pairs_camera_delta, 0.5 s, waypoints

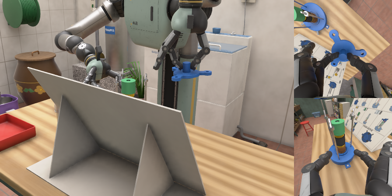R -125 -38 978, 52 61 -60, -83 18 -53, 57, tips 0 -38 145, 23 101 131, 0 37 147, -23 101 131. L 108 -92 758, -1 93 36, 99 5 -9, 15, tips 0 17 144, 23 -77 145, 0 -15 146, -23 -81 144. Camera 438, 2 -94 -35

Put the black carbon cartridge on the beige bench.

R: position x=+40 y=+20 z=-38 rotation rx=+0.1 ry=-3.3 rz=-1.2 grip=+1 thumb thumb_x=+0 thumb_y=+0 thumb_z=+0 index index_x=+0 index_y=+3 index_z=-3 middle middle_x=+0 middle_y=+0 middle_z=+0 ring ring_x=+0 ring_y=+2 ring_z=-2 | L: position x=+0 y=+0 z=+0 grip=-15 thumb thumb_x=+0 thumb_y=-19 thumb_z=-9 index index_x=+0 index_y=+0 index_z=+0 middle middle_x=+0 middle_y=+29 middle_z=-14 ring ring_x=+0 ring_y=+0 ring_z=+0
